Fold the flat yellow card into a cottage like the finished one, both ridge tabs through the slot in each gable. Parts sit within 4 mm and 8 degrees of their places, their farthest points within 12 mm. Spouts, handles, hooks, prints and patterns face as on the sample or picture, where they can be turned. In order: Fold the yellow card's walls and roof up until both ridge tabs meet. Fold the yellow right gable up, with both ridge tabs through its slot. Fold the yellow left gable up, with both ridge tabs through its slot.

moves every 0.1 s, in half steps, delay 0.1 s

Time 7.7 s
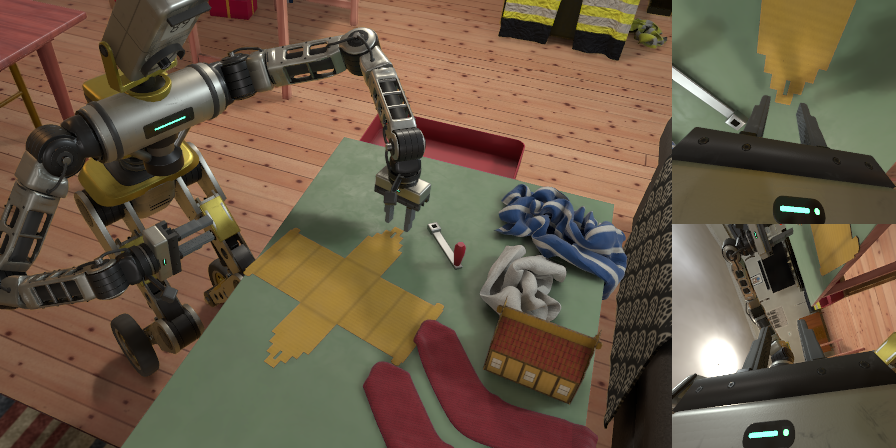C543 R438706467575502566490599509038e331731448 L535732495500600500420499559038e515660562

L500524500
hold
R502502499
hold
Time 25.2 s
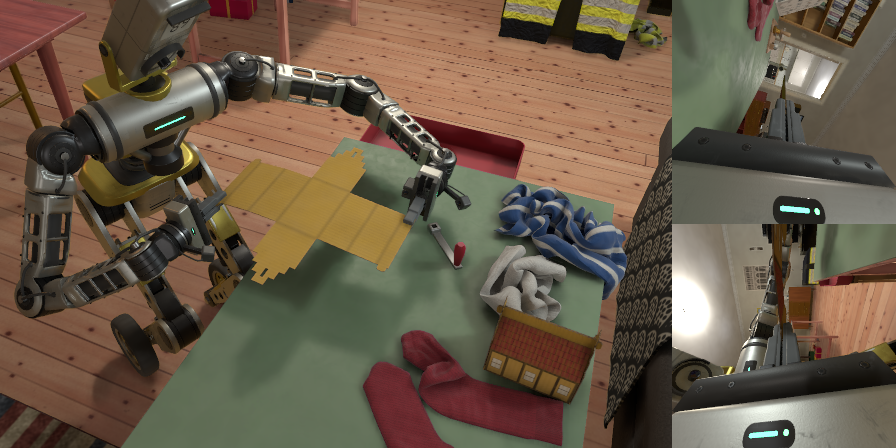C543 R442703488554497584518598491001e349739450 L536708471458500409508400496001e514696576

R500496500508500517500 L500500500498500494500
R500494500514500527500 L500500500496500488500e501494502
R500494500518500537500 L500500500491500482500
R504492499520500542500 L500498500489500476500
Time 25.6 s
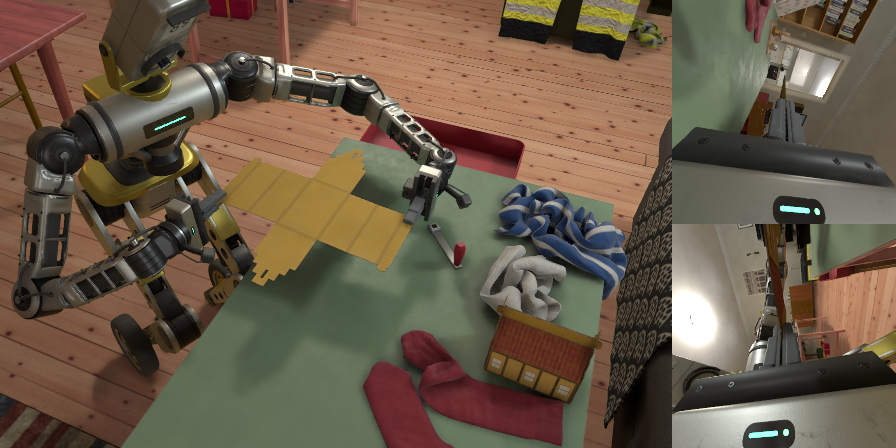C543 R442702488554499584504600498001e349738448 L536708471458500409502400499001e515696576

R506492498521500547500 L498496501488500474500
R508494497520500545500 L495496504487500470500
R511498494520500542500 L494498505484500467500
R515500493519500541500 L491496505483500462500
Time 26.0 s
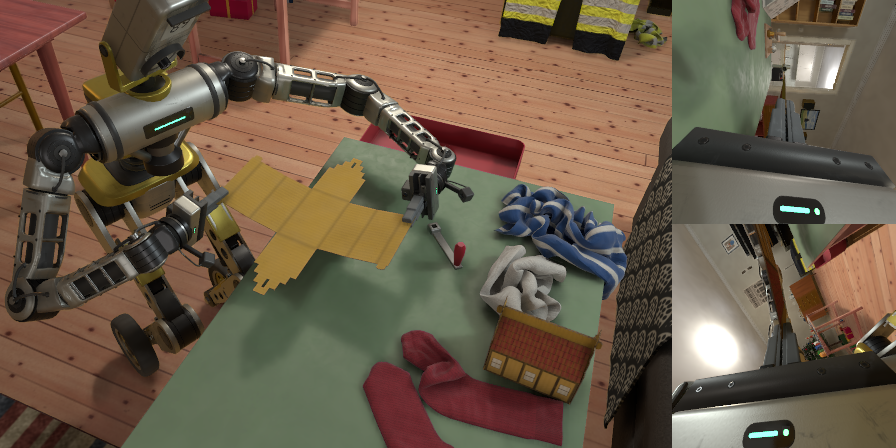C543 R443701488553504584472595513001e349733442 L536707471458500409481402509001e514697576

R517502492518500539500 L485494507481500459500
R519504492518500539500 L480492510480500455500
R524506489518500539500 L476492511478500452500
R529504488518500539500 L473492514478500452500
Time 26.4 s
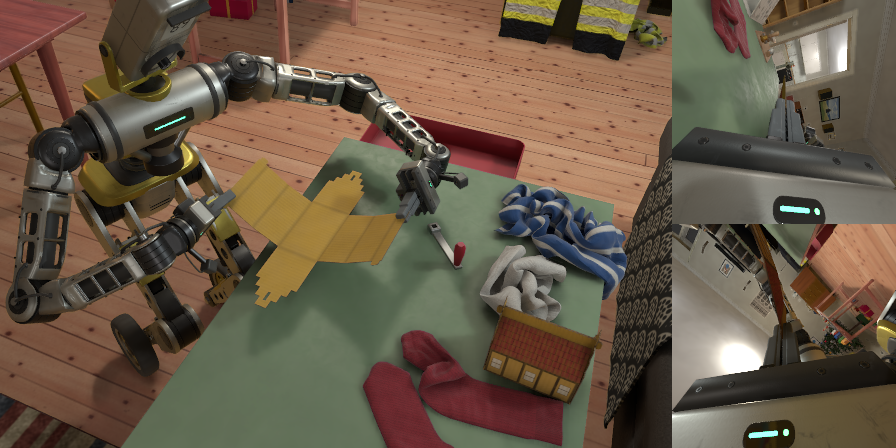C543 R447701486552508585446580526001e353729438 L533705473458500409452415522001e514697580

R530504487518500539500 L468494515479500453500
R535502486519500541500 L465492517479500453500
R538500483517500542500 L461494518479500453500e491492537
R542498483519500544500 L456492522478500452500
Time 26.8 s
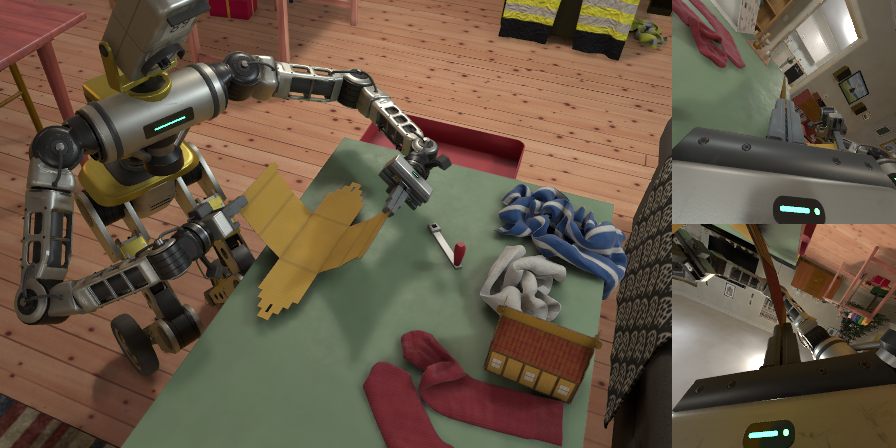C543 R454702483549510587425556536001e360726435 L526704476458500409427441534001e512698587

R548498480520500545500 L448494525478500449500
R553496477520500545500 L446492524479500450500
R556494474517500542500 L447492523481500456500
R562498472517500538500 L446500524483500462500
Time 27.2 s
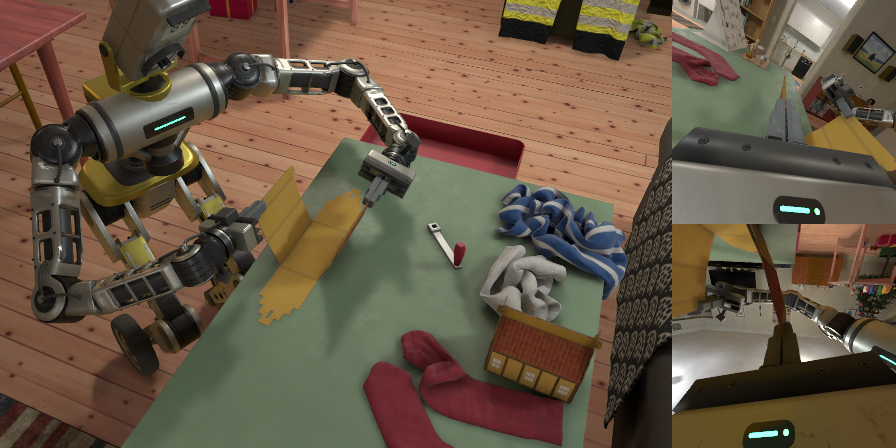C543 R464701478545512589412523541001e370721432 L515702481458499409412477541001e509696596

R571512470513500533500 L437514526487500467500
R566528471508500524500 L441528525492500476500
R548538480504500512500 L458536517
R528532491 L476530508
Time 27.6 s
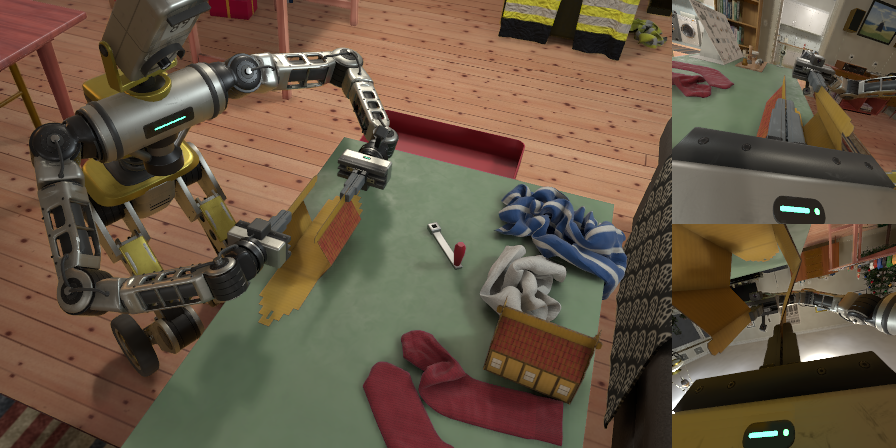C543 R477703472542513590409500542001e384716432 L504704487458499409409500542001e506693604

R513518497
L497506500
hold
hold
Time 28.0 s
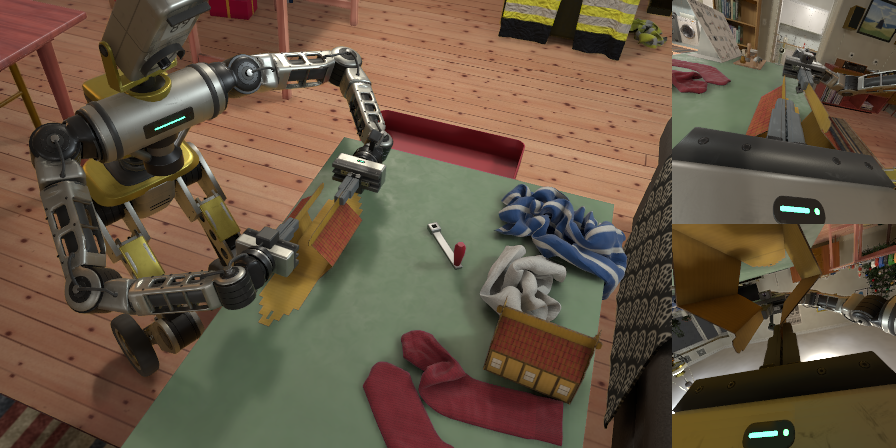C543 R479706470542513590409499542001e387716433 L502707488458499409409500542000e505693606

L499502498504500502540
L499492498510500513540
R498502504 L499482498516500523540
L497476500518500529517
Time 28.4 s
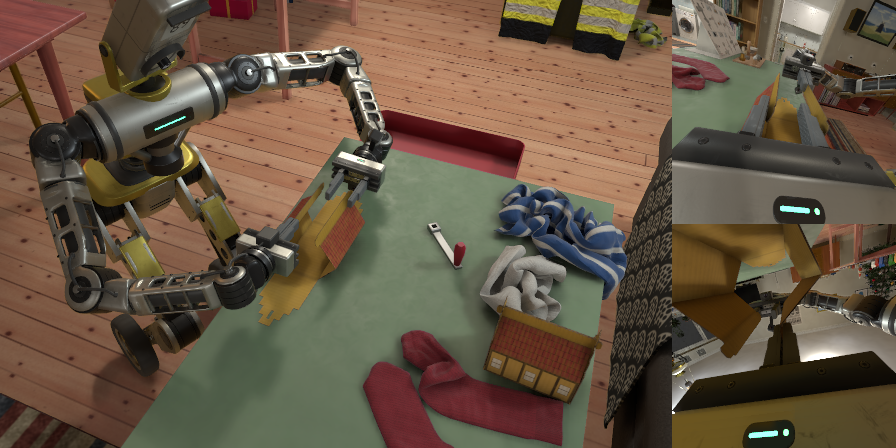C543 R479706471542513590409500542001e387716433 L501706488458500409409493542040e505693606

R497502502 L496476501516500531500
L486484505510500520500
L477494510
L471500512501500502500
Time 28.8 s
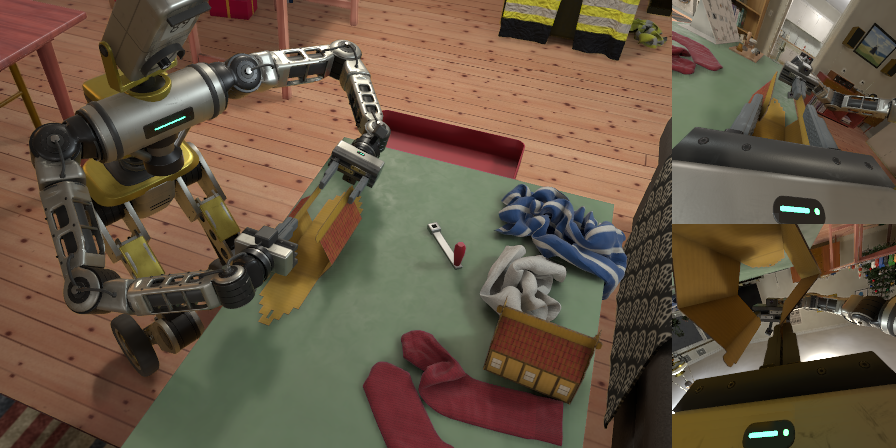C543 R479706471542513590409500542001e387716433 L499702489458502409412474540057e505689607

R500500500 L471502512499500498500
R500494500500500503500 L481504508493500488500
R500486500502500509500 L491508505489502476500
R498482501503500510500 L497510502485502468500
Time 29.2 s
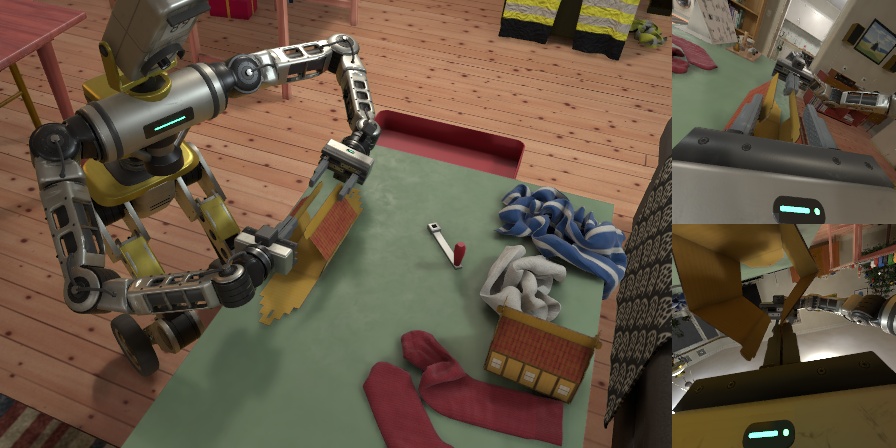C543 R479705471541513590409498542001e387716433 L494703491458501409411481541057e503686610

R497482502503500510500 L497510502487500470500
R497488502503500508500 L497506500491500482500
L498502501497500492500
L500500500
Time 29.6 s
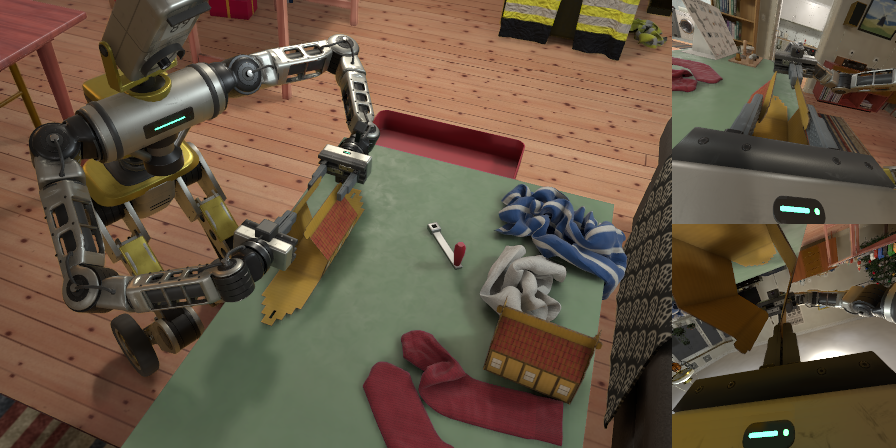C543 R478702472540513591409491541001e387714432 L494704491458501409409500542057e503687610

hold
hold
R502506499
R502512499
R500512500
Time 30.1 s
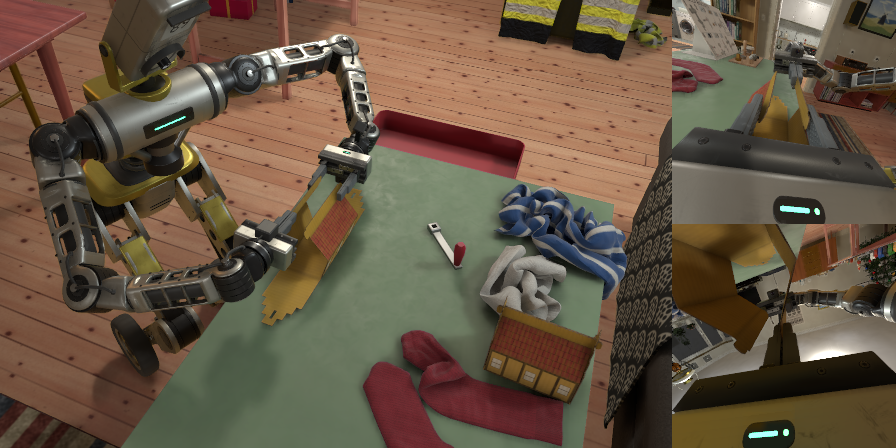C543 R478702472540513591409491541001e387714432 L494704491458502409409500542057e503687610

hold
hold
hold
R499500498500500500537 L500502500500500500495
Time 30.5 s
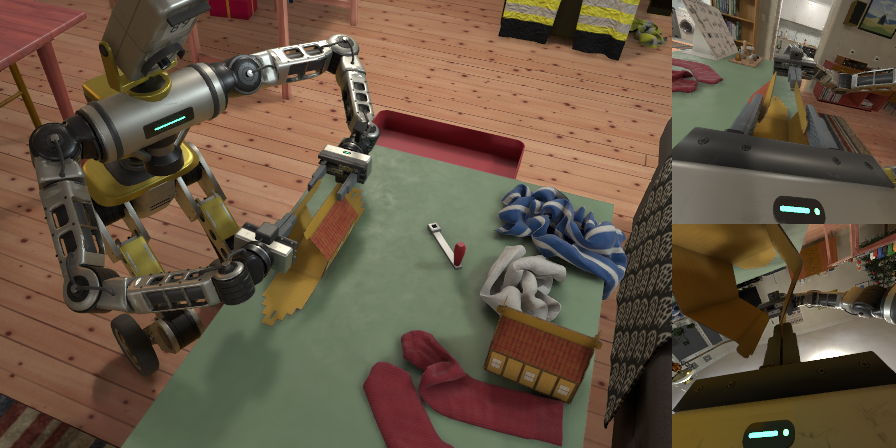C543 R478704471540513591409491541001e387715433 L494704491458502409409500542057e503687610

R500500497
R499500496 L500502500500500500495
R495498491 L500502500
R486496473 L500504500500500500495
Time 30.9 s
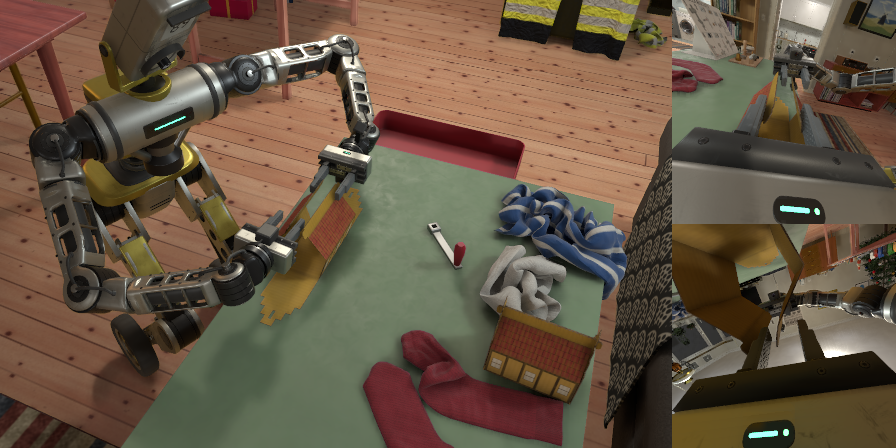C543 R478704471540513591409491541038e387715433 L494704491458502409409500542048e503687610

R480492455
R476490443 L500502500500500500495
R475492441 L500502500
R483494462 L500502500500500500495
